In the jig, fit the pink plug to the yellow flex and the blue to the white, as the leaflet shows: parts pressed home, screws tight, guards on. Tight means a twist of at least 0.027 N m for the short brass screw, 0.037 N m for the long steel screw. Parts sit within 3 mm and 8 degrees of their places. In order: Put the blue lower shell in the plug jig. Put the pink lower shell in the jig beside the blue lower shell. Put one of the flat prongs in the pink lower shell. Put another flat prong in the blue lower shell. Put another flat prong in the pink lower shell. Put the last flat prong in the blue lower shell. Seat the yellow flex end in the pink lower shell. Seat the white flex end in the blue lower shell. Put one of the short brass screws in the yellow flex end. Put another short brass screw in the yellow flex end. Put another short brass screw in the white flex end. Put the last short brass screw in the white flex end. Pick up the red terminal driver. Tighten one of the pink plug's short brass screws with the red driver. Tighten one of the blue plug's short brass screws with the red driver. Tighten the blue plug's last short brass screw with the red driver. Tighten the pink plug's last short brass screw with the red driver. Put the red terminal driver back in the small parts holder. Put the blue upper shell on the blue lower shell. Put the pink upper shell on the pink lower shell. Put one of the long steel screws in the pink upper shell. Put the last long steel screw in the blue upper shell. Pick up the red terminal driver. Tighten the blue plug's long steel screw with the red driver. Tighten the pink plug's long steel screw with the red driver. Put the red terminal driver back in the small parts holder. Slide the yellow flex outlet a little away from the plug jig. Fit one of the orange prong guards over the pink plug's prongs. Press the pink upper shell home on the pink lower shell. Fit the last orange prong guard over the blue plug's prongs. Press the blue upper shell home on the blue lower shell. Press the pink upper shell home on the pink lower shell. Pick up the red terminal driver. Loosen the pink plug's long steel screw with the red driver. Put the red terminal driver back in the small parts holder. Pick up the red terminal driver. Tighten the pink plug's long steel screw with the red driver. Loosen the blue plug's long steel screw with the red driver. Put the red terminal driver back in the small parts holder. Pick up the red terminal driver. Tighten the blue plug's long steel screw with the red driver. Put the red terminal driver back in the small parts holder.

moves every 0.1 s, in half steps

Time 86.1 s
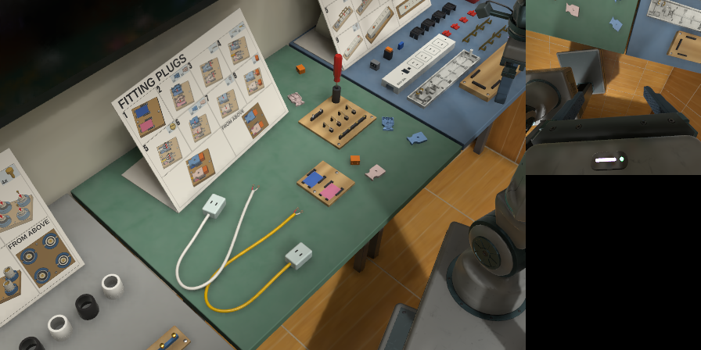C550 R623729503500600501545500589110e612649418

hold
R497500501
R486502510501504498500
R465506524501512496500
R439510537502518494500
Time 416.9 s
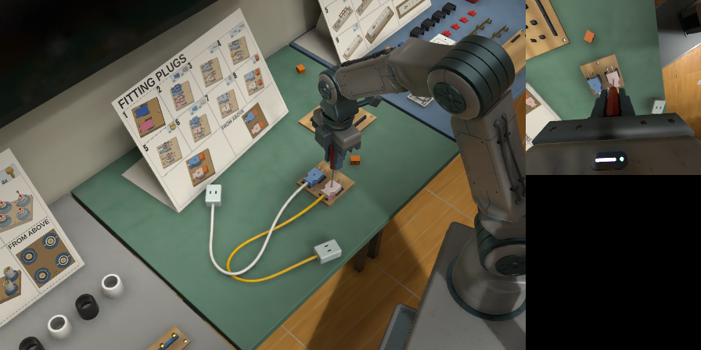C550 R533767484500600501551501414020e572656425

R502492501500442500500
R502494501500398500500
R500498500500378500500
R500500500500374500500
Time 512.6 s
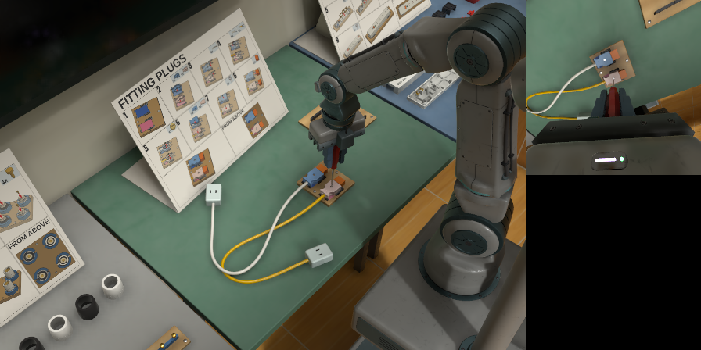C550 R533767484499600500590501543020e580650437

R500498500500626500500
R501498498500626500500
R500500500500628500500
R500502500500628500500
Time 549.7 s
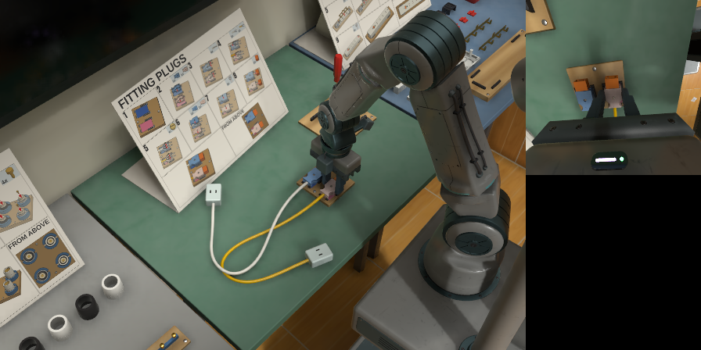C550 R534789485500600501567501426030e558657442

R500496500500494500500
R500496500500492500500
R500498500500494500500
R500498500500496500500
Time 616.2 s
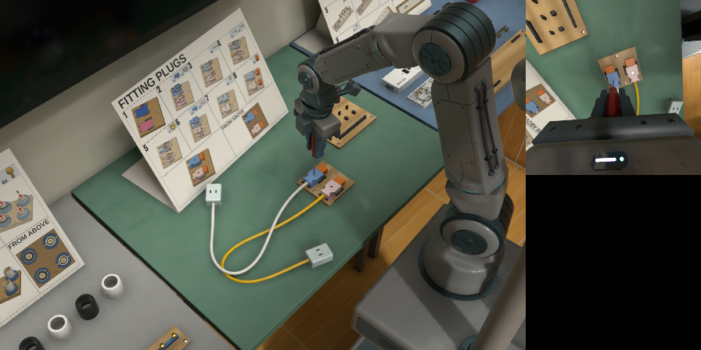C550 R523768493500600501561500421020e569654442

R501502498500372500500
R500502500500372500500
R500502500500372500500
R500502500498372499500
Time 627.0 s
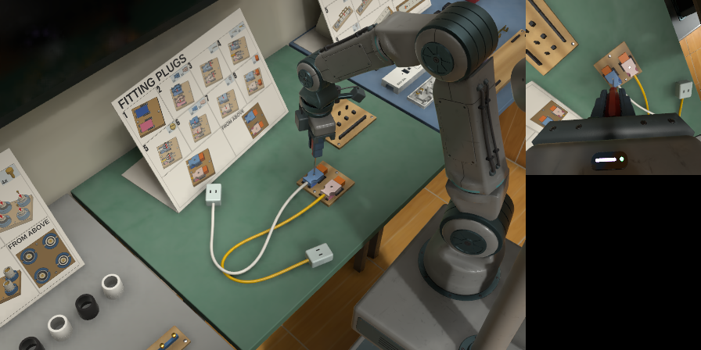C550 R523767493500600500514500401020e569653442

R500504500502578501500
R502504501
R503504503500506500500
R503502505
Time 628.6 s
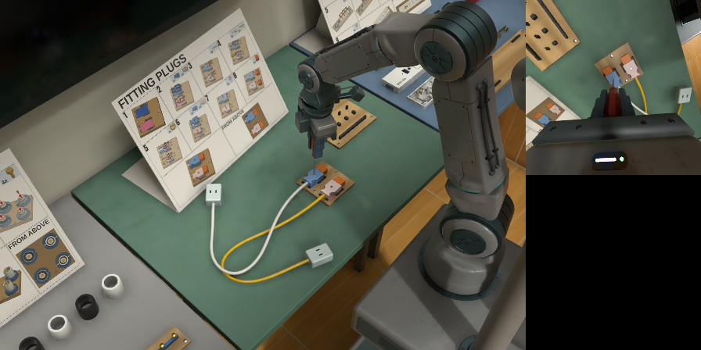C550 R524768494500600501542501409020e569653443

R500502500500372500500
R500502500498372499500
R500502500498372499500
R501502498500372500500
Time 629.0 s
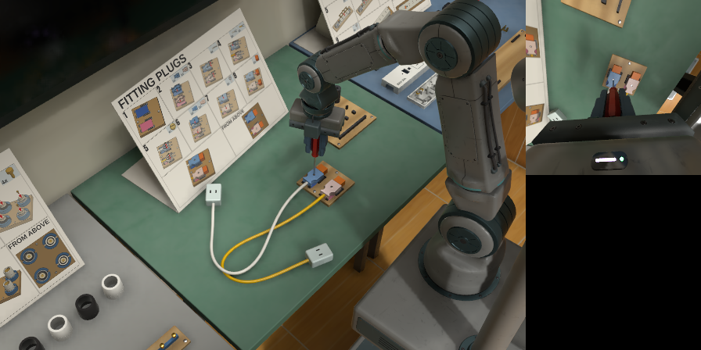C550 R524768494500600501597500476020e571653445

R501502498500372500500
R501502498500372500500
R500502500499372497500
R500502500500372500500
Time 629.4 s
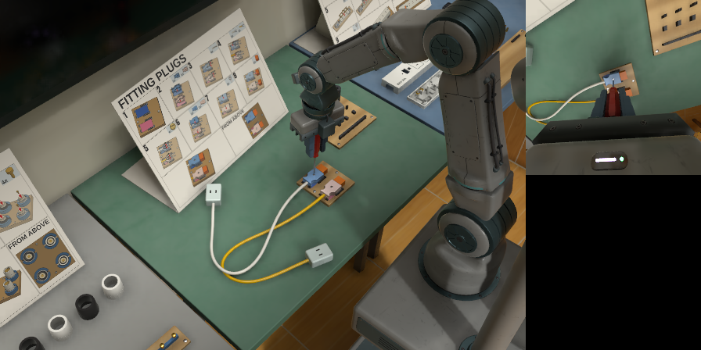C550 R524768493499600501586500552020e573653446

R500502500500372500500
R500502500500382500500
R500498500
R500494500500494500500
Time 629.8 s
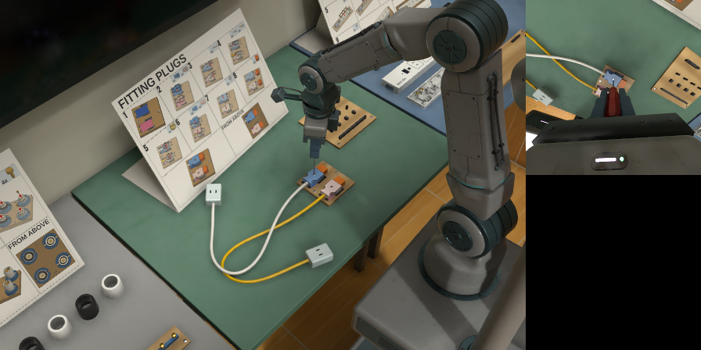C550 R524768493499600501518499598020e574653447

R500492500500556500500
R500494500500600500500
R500498500500622500500
R500500500500626500500
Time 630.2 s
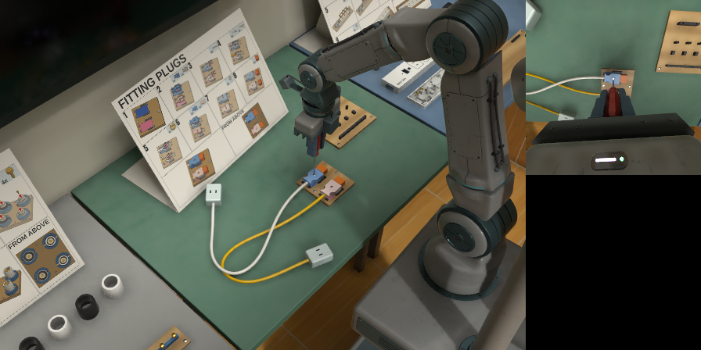C550 R524767493500600501569500573020e574653446

R500500500500626500500
R500500500500626500500
R500500500500626500500
R500500500500626500500
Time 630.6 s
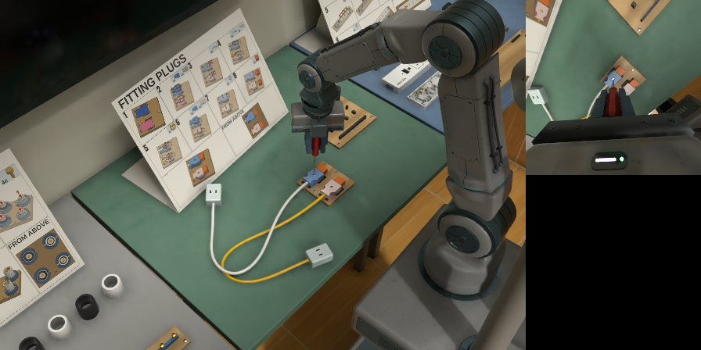C550 R524767493500600501600500492020e572653444

R500500500500628500500
R501500498499628502500
R500500500500626500500
R500500500500626500500
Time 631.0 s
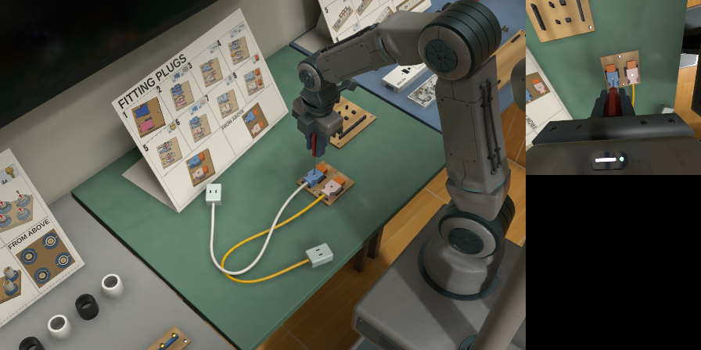C550 R524767493500600500555500417020e570653443

R498502499500626500500
R500502500502618501500
R500504500502576501500
R500504500500530500500
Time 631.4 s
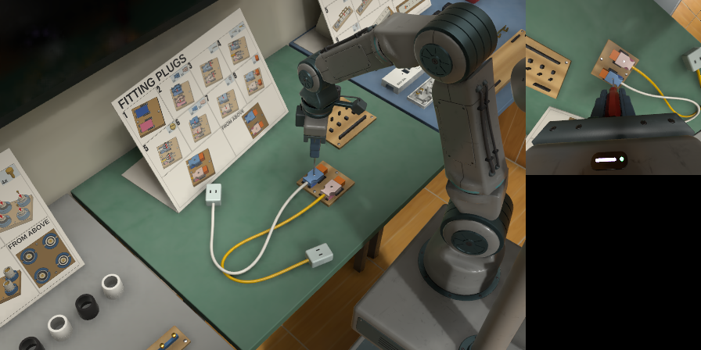C550 R523767493499600500482500402020e569653441

R501502503
R503502505
R501502503
R499504497
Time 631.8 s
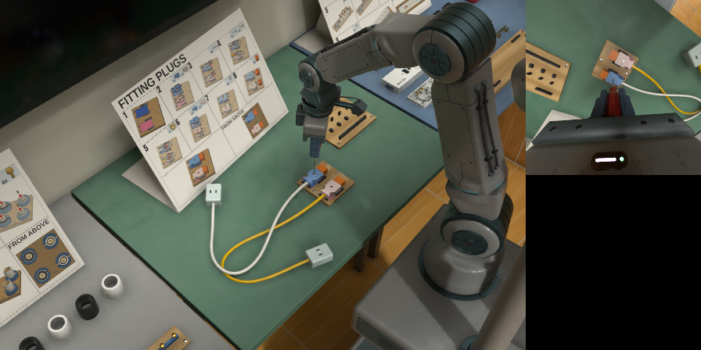C550 R524768494499600500480500402020e568654442

R499504497501490498500
R500502500500482500500
R500502500
hold
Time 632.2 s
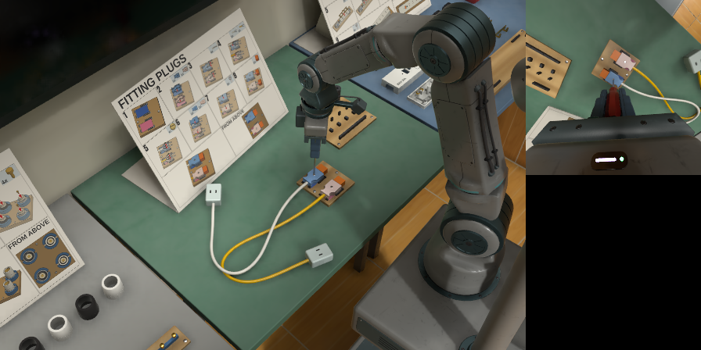C550 R524768494500600500488500401020e568654442

R500502500500498500500
hold
hold
hold
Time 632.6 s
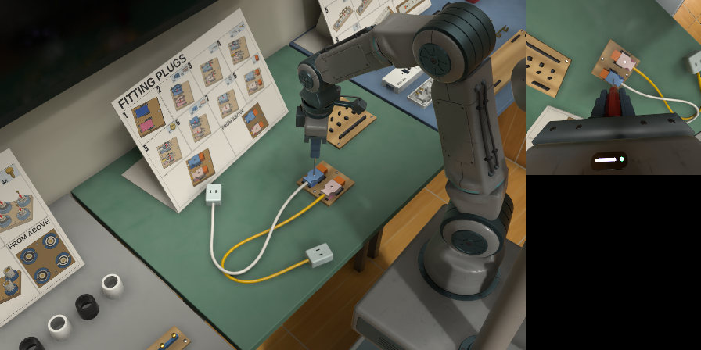C550 R524768494500600500488500401020e568654442

R500502500500450500500
R500502500500400500500
R501502498500374500500
R501502498500372500500
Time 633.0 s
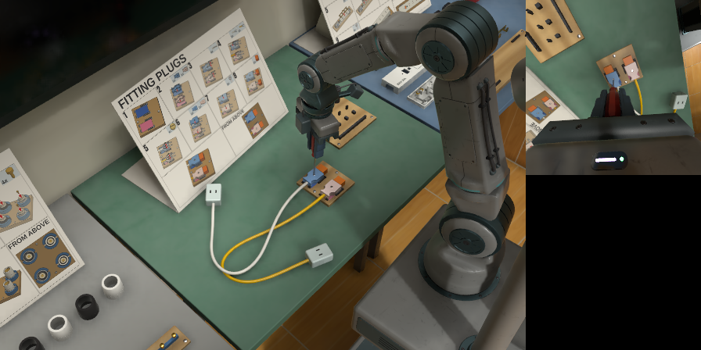C550 R524768493500600501552501415020e570653443

R500502500500372500500
R500502500498372499500
R500502500498372499500
R500502500500372500500
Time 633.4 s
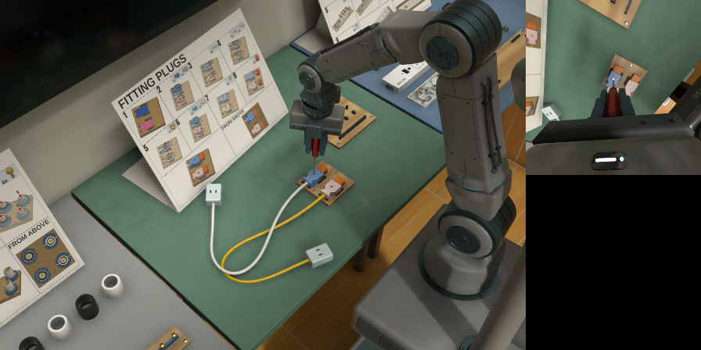C550 R524768493500600501599500487020e571653445

R501502498500372500500
R500502500500372500500
R500502500500372500500
R500502500500372500500
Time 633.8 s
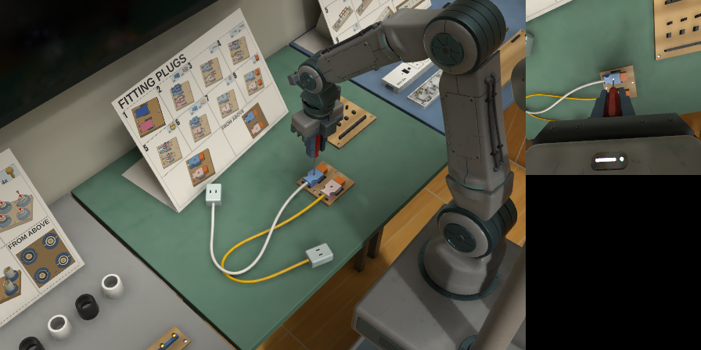C550 R524768493499600501572500569020e573653446

R500502500500372500500
R500502500500382500500
R500498500500430500500
R500494500500492500500
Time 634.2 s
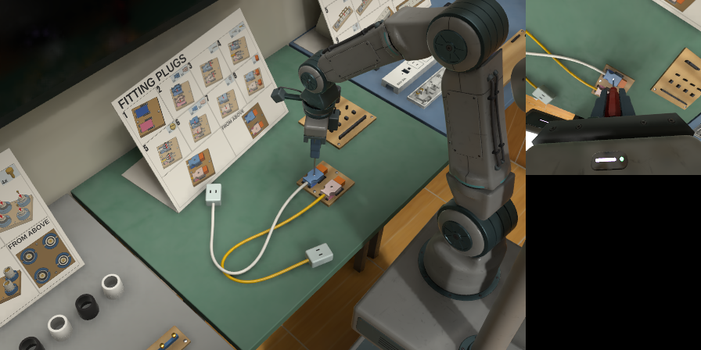C550 R524768493499600501517500599020e574653448

R500494500500556500500
R500496500500600500500
R498498499500622500500
R500498500500626500500
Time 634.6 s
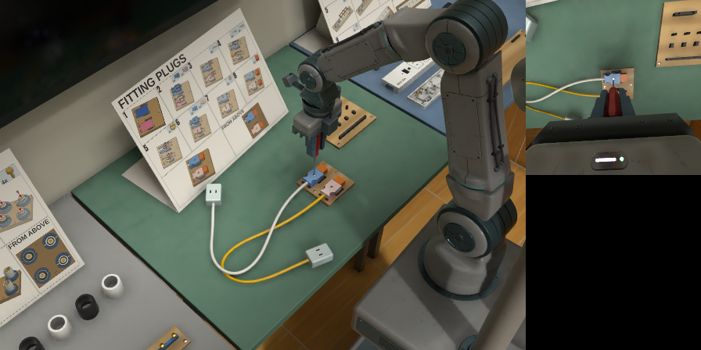C550 R523767493500600501576500564020e574653446

R500500500500626500500
R500500500500626500500
R500500500500626500500
R501500498500626500500
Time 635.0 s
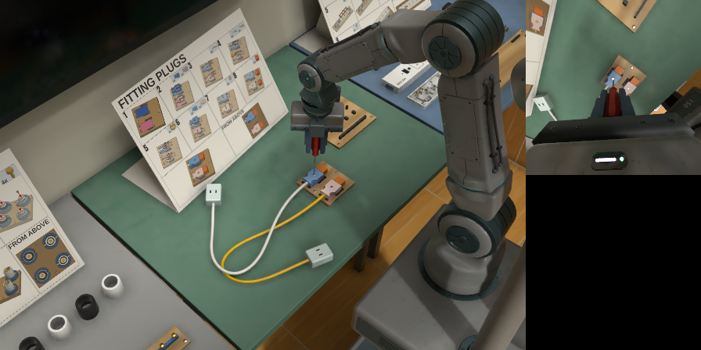C550 R524767493500600501598500481020e572653445

R501500498500626500500
R500500500500626500500
R499500502500626500500
R498500499500628500500
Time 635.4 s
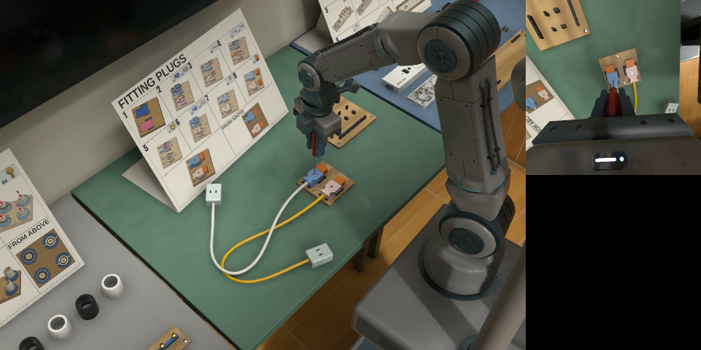C550 R524767493500600500546500411020e570653443

R498500499502628501500
R500502500502618501500
R500504500500576500500
R500504500500530500500
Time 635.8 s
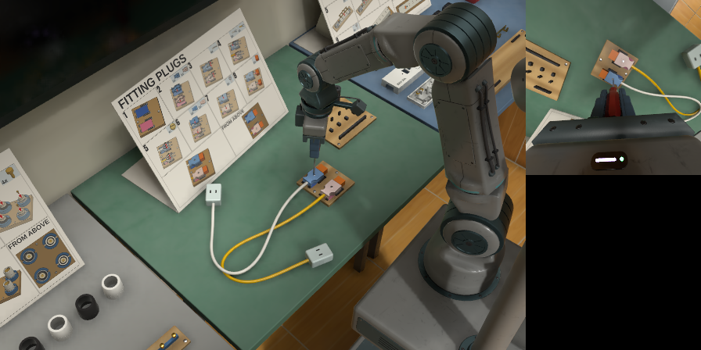C550 R523767493500600500480500402020e569653442

R501502503
R504502506
R501502503500500500500
R499504497
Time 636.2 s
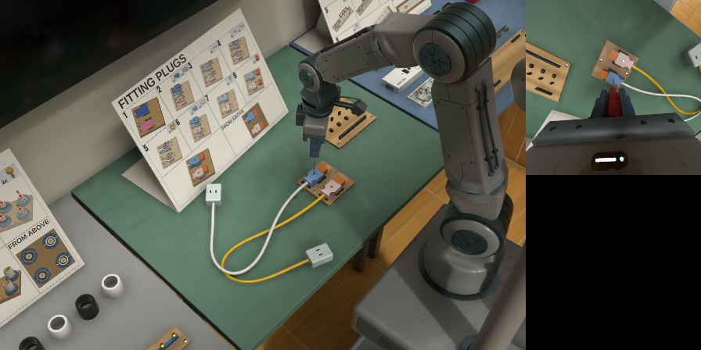C550 R524768494500600500480500402020e569654442

R499504497500490500500
R500502500500482500500
R500502500500486500500
R500502500500494500500
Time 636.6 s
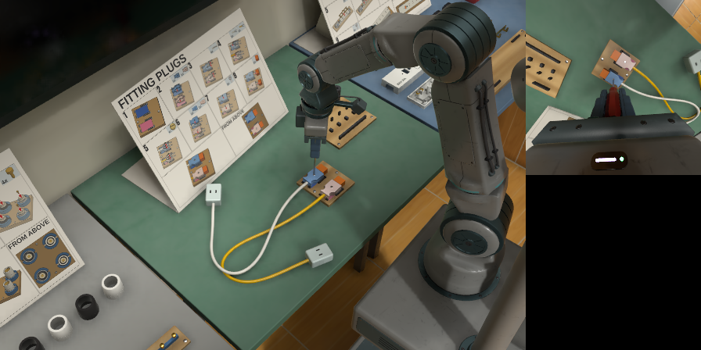C550 R524768494500600501488501401020e569654442

hold
hold
R500502500500450500500
R500502500500400500500
R500502500500374500500
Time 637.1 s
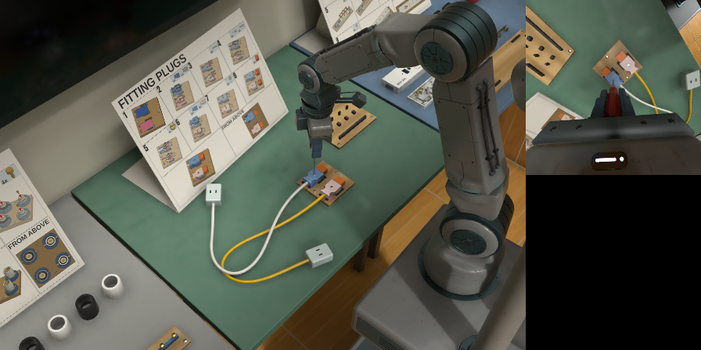C550 R524768493500600501521501402020e569653443

R500502500500372500500
R500502500500372500500
R500502500498372499500
R500502500501372498500
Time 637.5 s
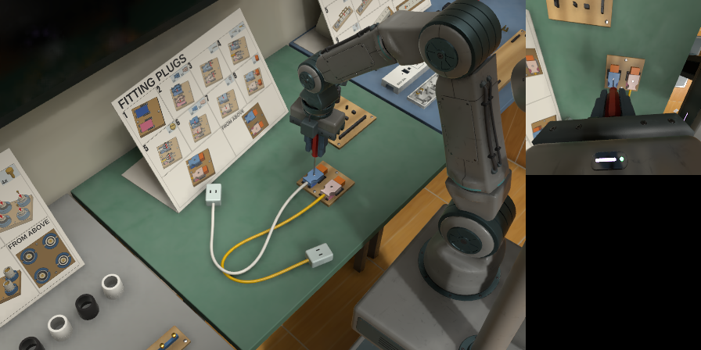C550 R524768493499600501584501445020e571653444

R500502500500372500500
R501502498500372500500
R500502500500372500500
R500502500500372500500
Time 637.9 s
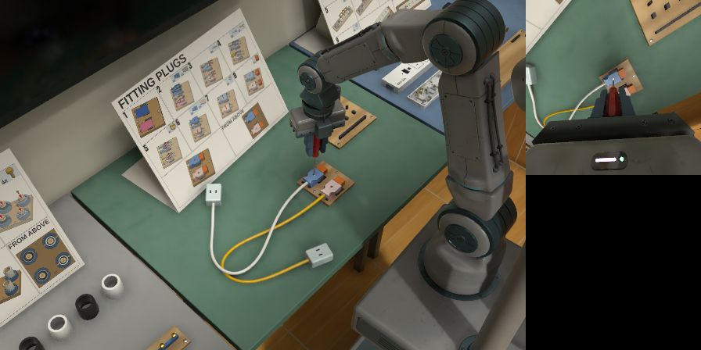C550 R524768493500600501595500531020e573653446

R500502500500372500500
R500502500500372500500
R500502500500380500500
R500502500500422500500
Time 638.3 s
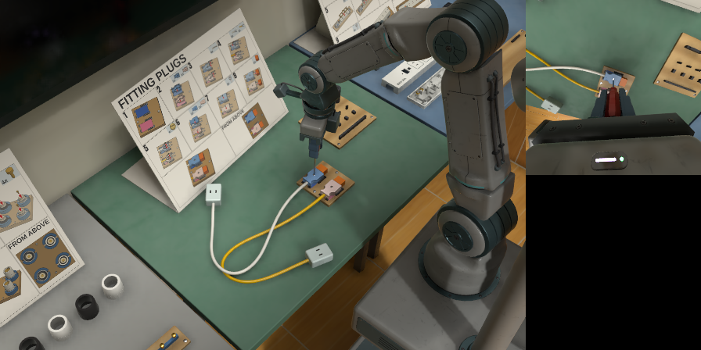C550 R524768493499600501526499597020e574653447

R498502499500468500500
hold
hold
R500502500500450500500
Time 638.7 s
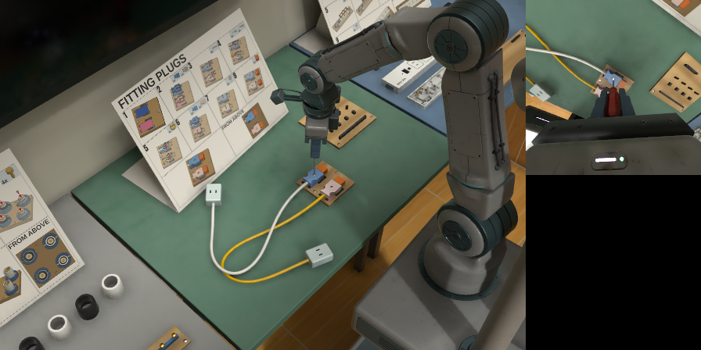C550 R524768493499600501512499599020e575653448

R500502500500402500500
R500502500500378500500
R500502500500378500500
R500502500500376500500
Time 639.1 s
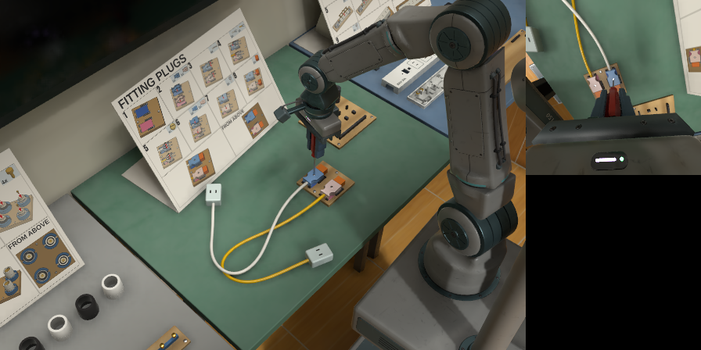C550 R524768493499600501440499580020e576653449

R500502500500376500500
R500502500500376500500
R500502500500384500500
R500502500500424500500
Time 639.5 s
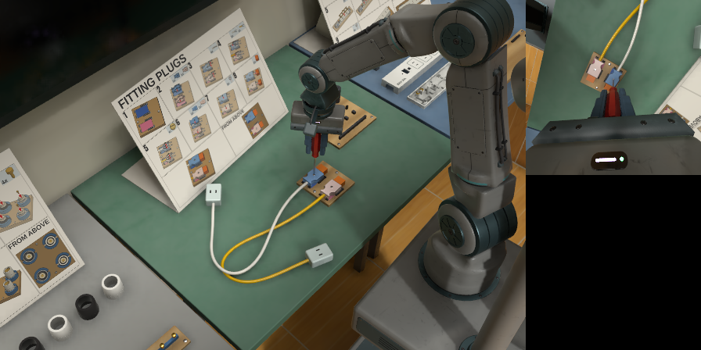C550 R524768493499600501400499508020e578653451

hold
R500502500500494500500
hold
hold
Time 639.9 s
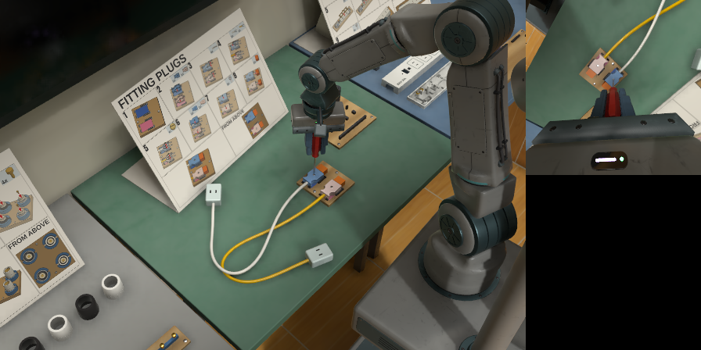C550 R524768493499600501400499494020e578653451

R500502500500510500500
R500502500500518500500
R500500500500516500500
R500498500
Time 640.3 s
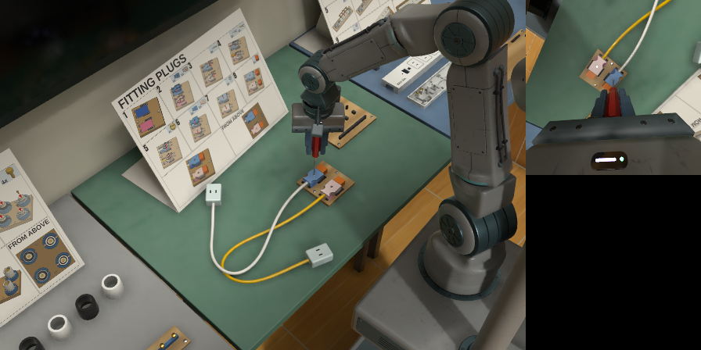C550 R524768493499600501400499502020e578653451

R500494500
R499488502500504500500
R502484513500518500500
R506484525500538500500
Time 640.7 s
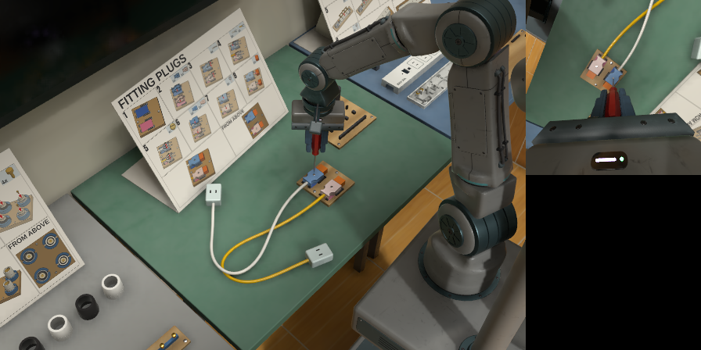C550 R524766494499600501400499505020e578653450

R511486544500562500500
R515488556500582500500
R516490566500596500500
R517492571500604500500
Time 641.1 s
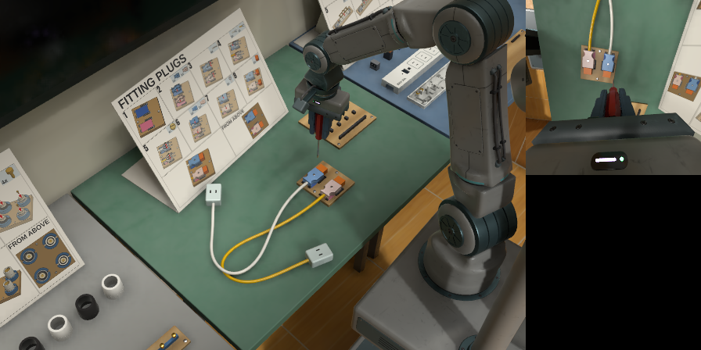C550 R527763505499600501419499558020e578654453

R519492571500606500500
R520492572500608500500
R519492571500608500500
R519492571500606500500
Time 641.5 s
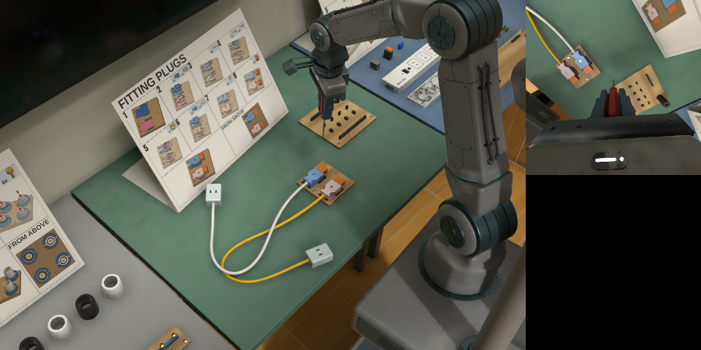C550 R531761520499600501482499598020e575656459

R519492571500606500500
R519492571500606500500
R519492571500606500500
R519492571500606500500
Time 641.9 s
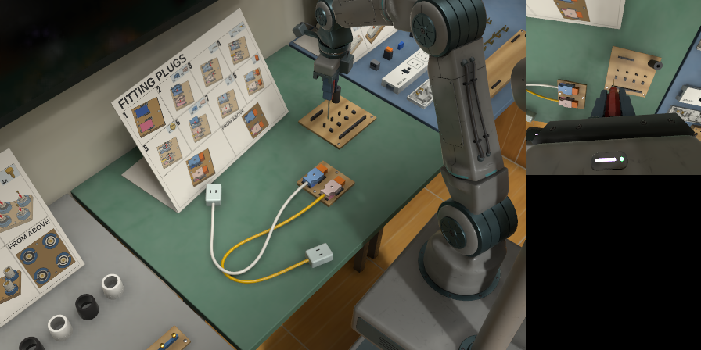C550 R535760534500600501554500584020e571660465

R519492571501608498500
R517492571501608498500
R517492571502606501500
R519492570502604501500
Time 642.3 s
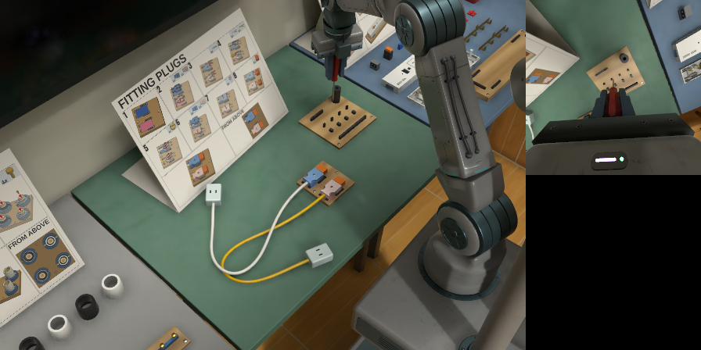C550 R539758549500600501597500523020e566665472

R517494563500594500500
R512498552500578500500
R511502537502556501500
R507506523502536501500
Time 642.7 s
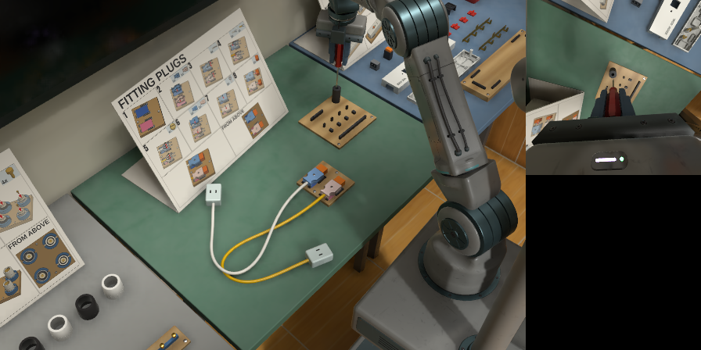C550 R542757560500600500595500468020e562671478

R503504511500518500500
R501502504
hold
hold
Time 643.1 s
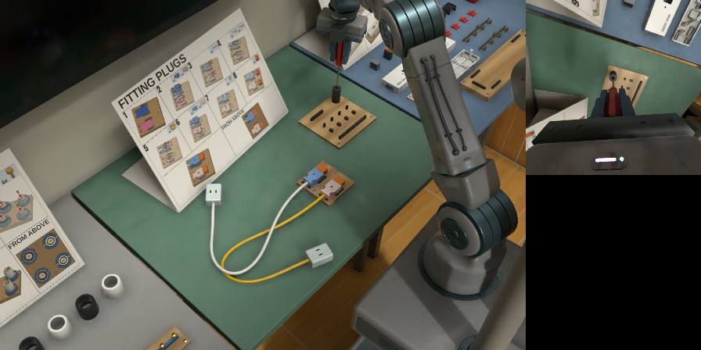C550 R542758561500600500592500460020e561672480

hold
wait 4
R500504500
R500510500502500501500
R500514500
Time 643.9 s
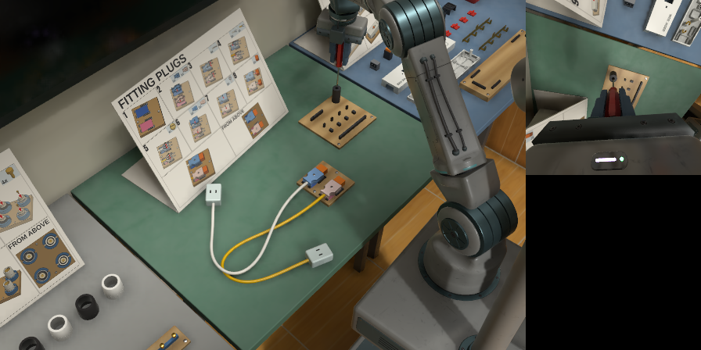C550 R542759561500600501592500460020e561672480

R500512500
R500508500
hold
hold
hold
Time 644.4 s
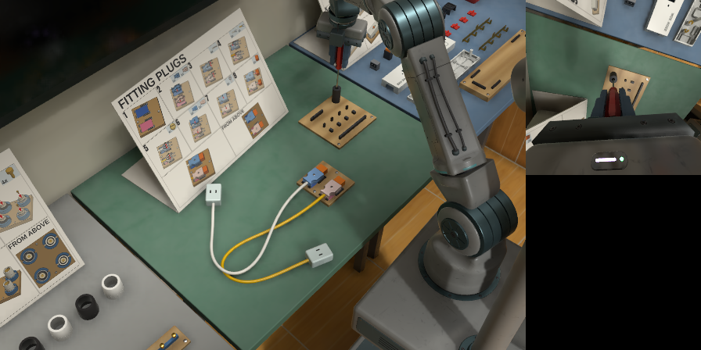C550 R542761561500600501592500460020e561673480

R500512500
R500526500
R500540500
R500546500
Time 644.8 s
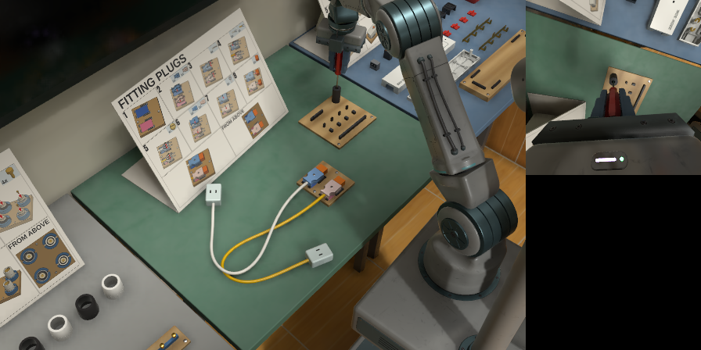C550 R542767561500600501592500460020e560674481

R500540500
R500530500500500500516
R500516500
hold
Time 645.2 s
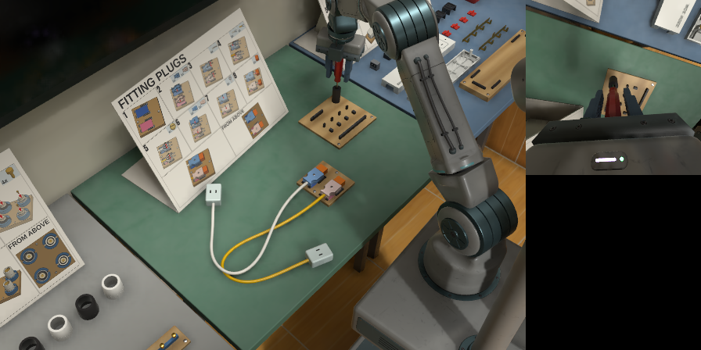C550 R542772561500600501592500460036e559676483

hold
hold
hold
hold
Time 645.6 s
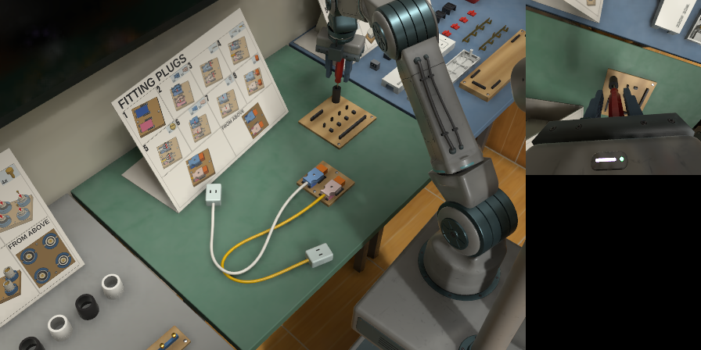C550 R542772561500600501592500460036e559676483

hold
R500490500
R500476500
R500452500
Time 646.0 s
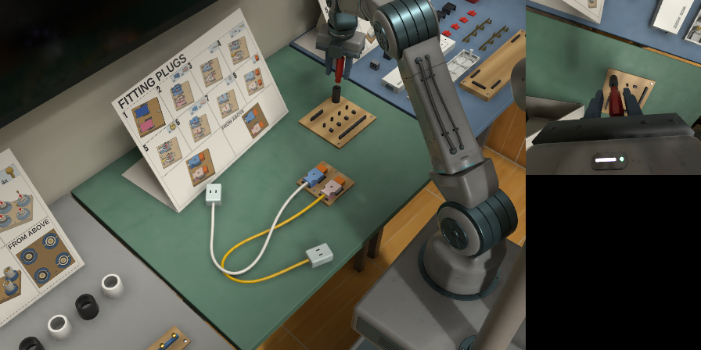C550 R542769561500600501592500460036e560675482

R501434498
R502422501
R501422496
R495442477500504500500
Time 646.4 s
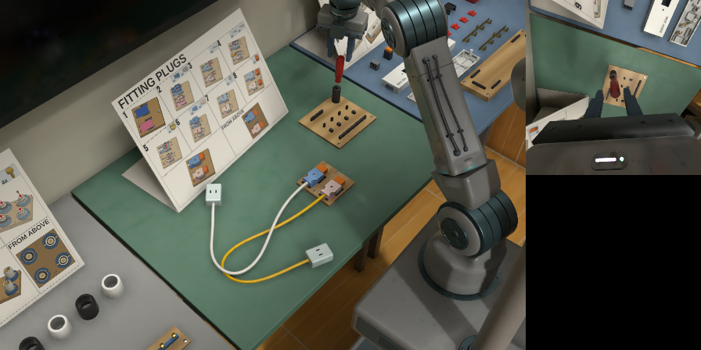C550 R542753561500600501592501460036e562671479

R487466449500508500505
R478484419500512500500
R474492399500516500500
R474496388498518499500
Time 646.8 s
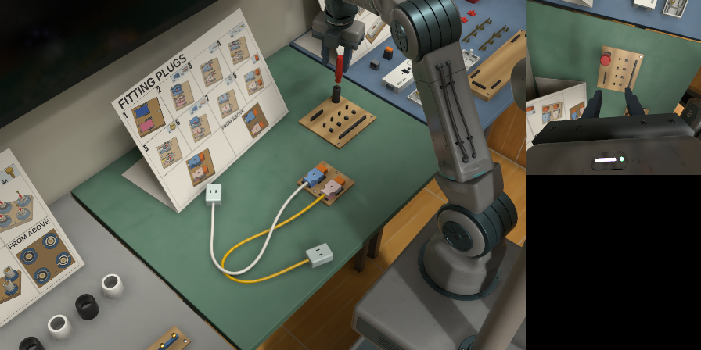C550 R537750544500600502587501451041e563663466

R473498386498518499500
R471500385498518499500
R471500383500518500500
R473500384500518500500
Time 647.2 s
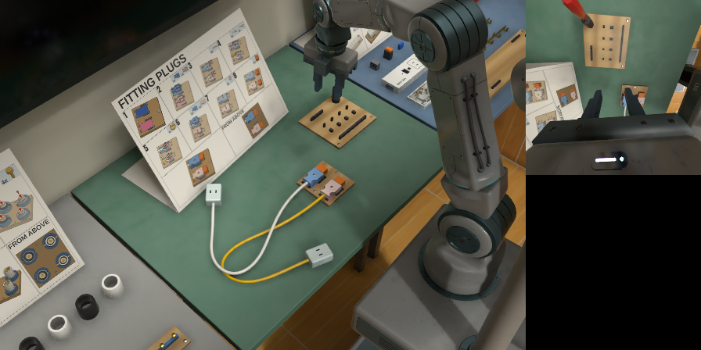C550 R531751520500600501580501441041e568656451

R473506386500518500500
R473530396498518499500
R477556410498514499500
R484584434498510499500
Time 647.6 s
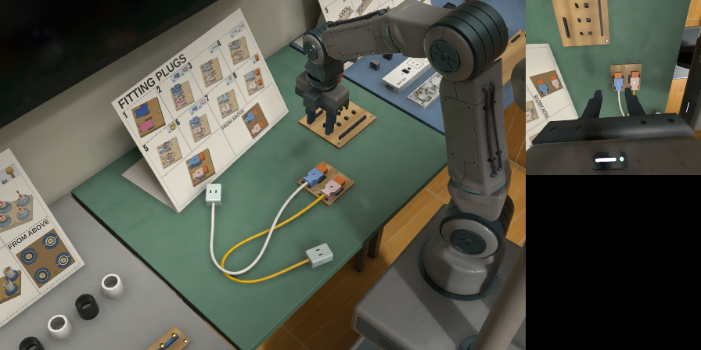C550 R526758500500600501573501432041e572652442

R490602454499508502500
R492610472
R495604484
R498580493
